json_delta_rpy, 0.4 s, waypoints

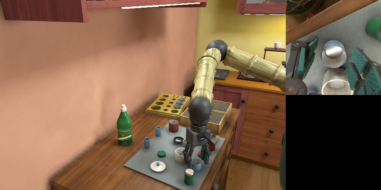R 477 189 803, -1 0 -100, 64 77 -1, 63. Camera 224 939 1408, 52 -77 -38, -83 -55 -2

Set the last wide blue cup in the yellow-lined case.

{"arm": {"position": {"x": 0.2, "y": 0.7, "z": 0.2}, "rotation": {"roll": 0.1, "pitch": 0.0, "yaw": 0.0}, "grip": 0.34}}
